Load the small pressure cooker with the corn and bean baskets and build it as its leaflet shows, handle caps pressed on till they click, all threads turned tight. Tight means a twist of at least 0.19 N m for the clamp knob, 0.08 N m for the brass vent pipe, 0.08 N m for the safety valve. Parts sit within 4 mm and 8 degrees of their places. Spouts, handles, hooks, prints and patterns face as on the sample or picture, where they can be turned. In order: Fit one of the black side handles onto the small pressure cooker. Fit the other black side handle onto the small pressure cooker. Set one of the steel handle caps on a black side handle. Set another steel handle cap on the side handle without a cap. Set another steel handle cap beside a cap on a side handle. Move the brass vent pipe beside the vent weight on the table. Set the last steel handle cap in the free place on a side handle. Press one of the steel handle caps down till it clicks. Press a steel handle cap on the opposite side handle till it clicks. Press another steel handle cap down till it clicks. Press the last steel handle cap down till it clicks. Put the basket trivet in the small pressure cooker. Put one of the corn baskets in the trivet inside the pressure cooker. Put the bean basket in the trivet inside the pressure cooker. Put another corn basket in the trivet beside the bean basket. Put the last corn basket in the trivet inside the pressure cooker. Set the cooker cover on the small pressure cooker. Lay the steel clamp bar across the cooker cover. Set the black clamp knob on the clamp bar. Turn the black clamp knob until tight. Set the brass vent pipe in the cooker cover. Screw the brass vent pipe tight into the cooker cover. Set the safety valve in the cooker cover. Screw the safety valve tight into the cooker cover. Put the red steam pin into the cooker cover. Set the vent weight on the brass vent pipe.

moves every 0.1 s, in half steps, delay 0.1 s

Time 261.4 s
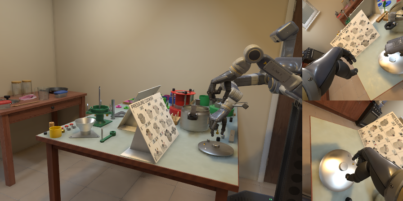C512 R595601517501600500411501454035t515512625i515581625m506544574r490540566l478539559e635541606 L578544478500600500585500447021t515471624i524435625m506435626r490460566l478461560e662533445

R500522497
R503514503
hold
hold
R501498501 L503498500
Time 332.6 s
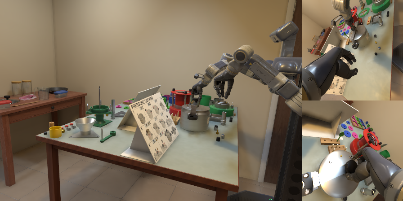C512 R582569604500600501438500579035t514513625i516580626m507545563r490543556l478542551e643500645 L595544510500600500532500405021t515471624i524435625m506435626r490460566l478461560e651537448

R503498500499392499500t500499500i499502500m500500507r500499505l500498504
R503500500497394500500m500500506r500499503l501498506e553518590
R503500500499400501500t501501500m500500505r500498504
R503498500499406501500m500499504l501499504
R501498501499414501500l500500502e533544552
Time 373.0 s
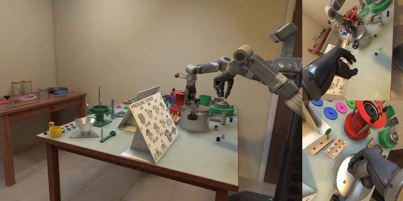C512 R568578611492594468520533592002t518536623i523550624m503555625r490542556l478541551e637508635 L595545510500600500532500405021t515471624i524435625m506435626r490460566l478461560e651537448

hold
Rt491513495i500498499
hold
Ri500501500m499486493
R504498502500500500500
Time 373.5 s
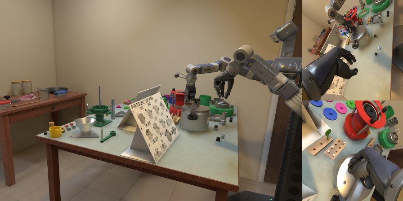C512 R568578611492594468521533592004t516533624i522548623m506556626r490543556l478541551e637509634 L595545509500600500532500405021t515471624i524435625m506435626r490460566l478461560e651537448

hold
Ri499497499
hold
Rt496511496m500490495
R510500493497496500500t498504499i500501500m500497498
R512500489496490498500t500499500i501503501m500501500
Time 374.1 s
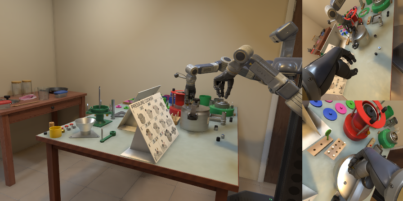C512 R567578611491595469522532592003t514533624i522547623m505555626r490543556l478541551e637509634 L595545509500600500532500405021t515471624i524435625m506435626r490460566l478461560e651537448

R512500489497472497500t500498500i501505501m500502500
R509502492497450497500t499496500i501505501m500503500
R504502493499422499500t499496500i500505500m500504500e508492523
R499502493499402499500t499494500i501511501m500508500r500499502l500500503e512490527
R497500494499394499500t500498500i500511500r500498506l500499503
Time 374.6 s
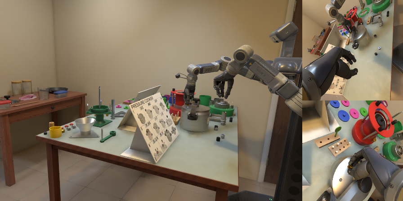C512 R568578610505594466487534593013t515530624i523556624m505559626r490543556l478541551e638507638 L595545510500600500531500405021t515471624i524435625m506435626r490460566l478461560e651537448

R497500494500392500500i500511500m501504499r500499504l501498506
R496500496500394500500t500502500i500505500r500499503l500499504e511508531
R497500494499396501500i500500501r500498503l500500503
R502498493499394501500t500501500r500498504l500500502e505518526
R503498494500394500500
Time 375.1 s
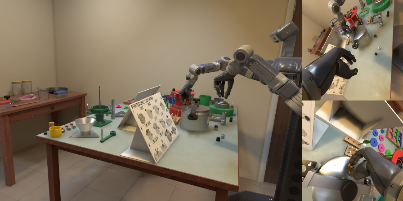C512 R568578609532594486415535539024t515528624i523568625m506565625r490541562l478540557e641508647 L595544509500600500532500405021t515471624i524435625m506435626r490460566l478461560e651537448

R503498494500396500500i500499500r500500502
R504500493499396501500l501500501e494536506
R506500494499396501500r500501501e493528496
R507498496500394500500r500501501e489530483
R510498496500394500500l500499501e482532473
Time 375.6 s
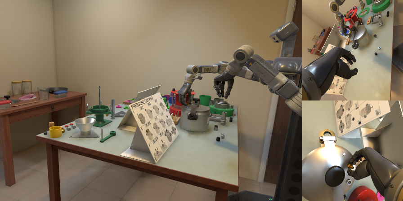C512 R568578608529594519421534449022t515528624i523566625m506565625r490540565l479540559e641516650 L595544509500600500532500405021t515471624i524435625m506435626r490460566l478461560e651537448

R510500496500394500500e487524466
R510500499500394500500e481516454
R511498500500398500500e483510450
R510498502499416501500
R508498503499436501500
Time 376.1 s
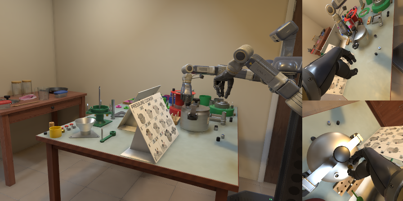C512 R568578608500594534501534406022t515528624i523566625m506565625r490540566l479539560e636521641 L595544509499600500532500405021t515471624i524435625m506435626r490460566l478461560e651537448

R506498503500464500500
hold
hold
hold
hold
Rt500503500i500496500m500496500
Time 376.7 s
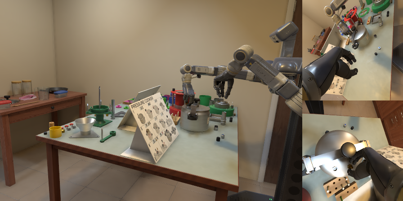C512 R569578608490594532529534410022t515528624i523566625m506565625r490540566l479539560e635522636 L595544510500600500532500405021t515471624i524435625m506435626r490460566l478461560e651537448

R504498502501502501500t500504500i500495500
Ri500495500m500496500
R504498502500502500500t500504500i500495500m500495500
Rt500504500i500495500
R503500500500506500500i500495500m500495500
R500500500499524501500t500499500i500494500m500495500
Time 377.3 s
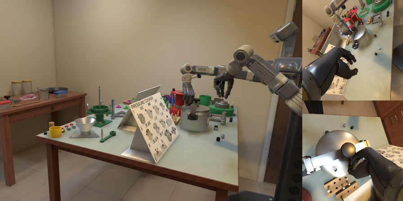C512 R569578608491594533528534410012t515532624i524559626m506559625r490540566l479539560e635522636 L595544510500600500532500405021t515471624i524435625m506435626r490460566l478461560e651537448

R499500501499546501500i500500499m500495500
R497500503500572500500t501508498i499496498m500498499
R497500506501594499500t502517495i499495497m500496497r500500497l501500498e516490540
R496500507500604500500t503523492i498492497m499493495
R496500507501606501500t504520493m499491495r500500497l501500497e516480534
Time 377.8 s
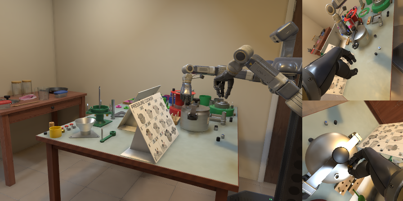C512 R568578608509594533478535409009t514533624i524556625m506557626r490540566l479539559e637522644 L595545509500600500532500405021t515471624i524435625m506435626r490460566l478461560e651537448

R498500507501606501500r500500497l501500497e514474526
R500500508500606500500t504518494r500500497
R501500510500606500500r500500497l500500498e508468506
R501500510500604500500r500500497l500500498e506462494
R504500510500604500500e500468486
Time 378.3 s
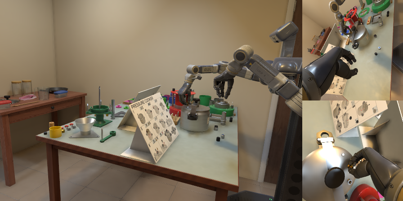C512 R567578608533594511411534471008t513535624i523556625m506558625r490540561l479539555e641514651 L595545509500600500532500405021t515471624i524435625m506435626r490460566l478461560e651537448

R507500510501606499500m500489495r500501497l500501498e496474479
R508500509501606499500e492480472
R510502507501606499500e489488466
R511500506500606500500r499501499l500501499e487494463
R513500505499606499500e485500461
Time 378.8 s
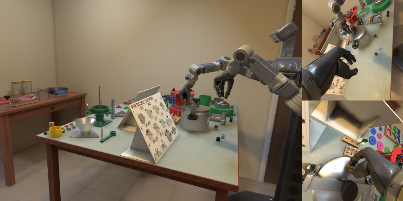C512 R568578610524594476434534567008t514535624i523556625m507558625r490541557l479540553e641506644 L595545510500600500531500405021t515471624i524435625m506435626r490460566l478461560e651537448

R513500502499604499500e483506459
R511500500501600499500r500501499l500501499e484512457
R511500500500584500500e484514466
R510500499499564499500
R507500499499534499500
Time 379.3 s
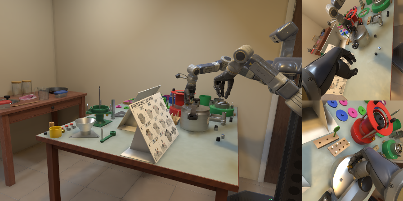C512 R569578610496594467511534593008t514535624i523556625m507558626r490542556l478541551e637508635 L595544509500600500532500405021t515471624i524435625m506435626r490460566l478461560e651537448

Rt503516495i499493498m499490495r500501499
Rt504518494i499492497m499489494
hold
Rt502513496i499494498m499492496
Rt500505499i499498500m499497499
R503500500499494501500t499499500i499501500m500501500
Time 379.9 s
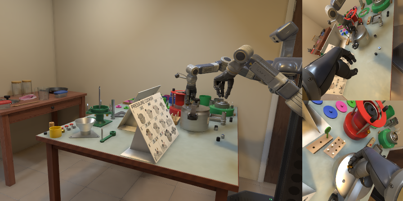C512 R569578610493594467520534592008t515534624i524556625m507558625r490543556l478542551e637509635 L595544510500600500532500405021t515471624i524435625m506435626r490460566l478461560e651537448

R500500500499474501500t500498500i499502500m500503500
R497502500500450500500t500497499i500503499m500504500
R497500500500424500500t500496500i500504500m500505500e508490520
R496500498500404500500t500494500i500507500m500505500r500497503l500499504
R496498498499398501500t500496500i500507500r500498506l500499503e512496536
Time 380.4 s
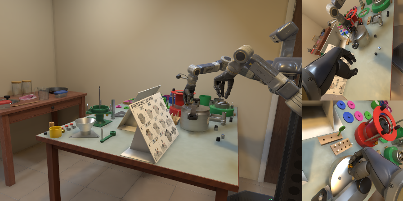C512 R568578610509594467477534591017t515530624i524561625m507563625r490543556l478542551e638507638 L595545509500600500532500405021t515471624i524435625m506435626r490460566l478461560e651537448

R496498498499396501500t500499500i500504500r500499505l501498506
R497498497500396500500i500501500r500501505l500499503e511508531
R499500496500396500500r500500505l500500503
R499498493500394500500i500499500l500500502e507520524
R500498494500394500500r500499503
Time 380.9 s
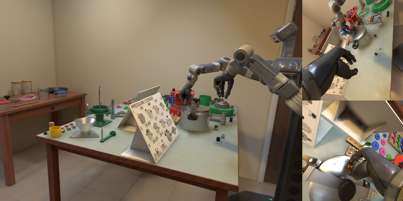C512 R568578609533594489411535530022t515528624i524566625m507565625r490541564l478540557e641509647 L595545509500600500532500405021t515471624i524435625m506435626r490460566l478461560e651537448

R503498494499396501500e500528514
R506500494499396501500l501500501
R507498493500394500500
R509500495500394500500e488532484
R510500496500396500500e482526473
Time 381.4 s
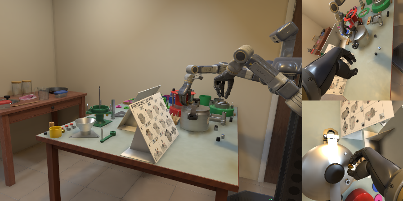C512 R568578608527594522427535441022t515528624i524565625m507565625r490540566l479540559e641517650 L595544510500600500532500405021t515471624i524435625m506435626r490460566l478461560e651537448

R510500496500396500500e482524464
R510500499500394500500e481518454
R511498500500398500500e484512452
R510498502499414501500e487506457
R508498503499436501500
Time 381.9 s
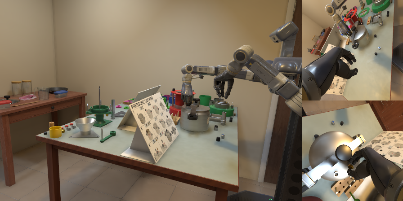C512 R569578608495594533515534407022t515528624i524565625m507565625r490540566l479540559e636522639 L595545509500600500532500405021t515471624i524435625m506435626r490460566l478461560e651537448

R506498503500466500500
hold
R504500502501498501500
hold
hold
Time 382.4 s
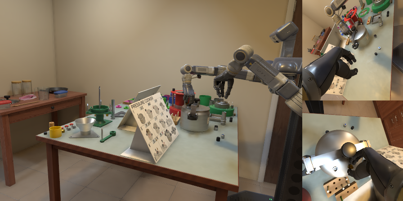C512 R569578608490594533529534411022t515528624i524565625m507565625r490540566l479540559e635522637 L595545509500600500532500405021t515471624i524435625m506435626r490460566l478461560e651537448

hold
hold
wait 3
Rt500504500i500495500m500495500
R506498500500502500500
Rt500504500i500495500m500495500
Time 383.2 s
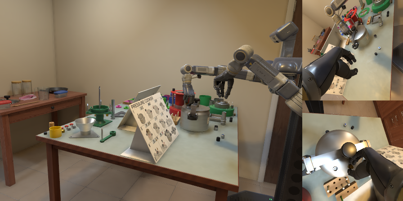C512 R569578608490594533528534410018t515530624i524563625m507563625r490540566l479540559e635522637 L595545509500600500532500405021t515471624i524435625m506435626r490460566l478461560e651537448

R504498502500502500500t500499500i500495500m500495500
Ri500495500m500495500
R503500500500506500500i500495500m500499500
R501500501500524500500i500495500
R500500503500546500500i500495500
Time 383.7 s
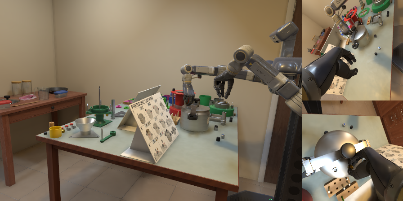C512 R569578607492594533524534409013t515530624i524556626m507558626r490540566l479540559e635522637 L595545509500600500532500405021t515471624i524435625m506435626r490460566l478461560e651537448

R497500503500572500500t501504499i499498499m499497499
R496498504500594500500t501509498i499496498m499494498r500500498l500500499e515490539
R494498506500604503500t502514496i498495497m499491497r500500497l500500497
R494500508500606503500t502515496i498493497m499490496e513480534
R497500508500606500500t501514496m500489495r500500497e514474523
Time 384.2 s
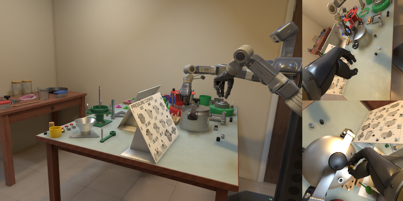C512 R568578608518594530451535420008t515533623i524553625m506559626r490540564l479540557e639520647 L595545509500600500532500405021t515471624i524435625m506435626r490460566l478461560e651537448

R498500510500606500500t502515495m500490495r500500497l501501498e511470514
R501500510500604500500t502516495i498492497m500488495l501501498e508470506
R504500510500604500500r500500497l501501498e504468496
R505500511500606500500r500500497l500500498e499472487
R508502512501606499500e498476480
